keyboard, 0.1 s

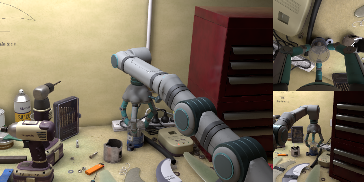R 27 630 1334, 1 100 0, -94 1 -35, 64, tips 0 -40 178, 37 21 177, -36 22 177. Camera 1618, 1 34 94, 100 -4 0

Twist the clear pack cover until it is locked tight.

> e11 x15
